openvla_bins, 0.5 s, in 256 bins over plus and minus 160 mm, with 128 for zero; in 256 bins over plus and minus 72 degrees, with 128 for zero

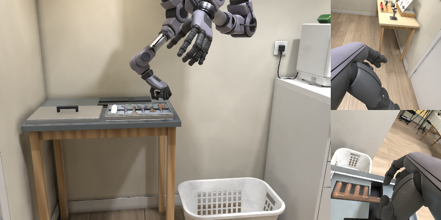R -23 -46 1511, 1 93 38, 97 8 -24, 9, tips 15 29 108, 22 63 110, 5 44 74, -11 40 66, -27 37 60. L 32 -170 847, -66 74 13, -29 -41 86, 96, tips 15 12 123, 26 -105 124, 5 -106 125, -16 -106 122, -40 -102 103. Base. Camera 439, 1 -96 -28

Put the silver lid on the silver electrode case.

128 117 125 128 128 128 24 128 128 128 128 128 128 128 128 128 128 128 128 128 128 128 128 128 128 128 128 128 255 128 128 128 128 128 128 128 128 128 128 128 128 128 128 128 128 128 128
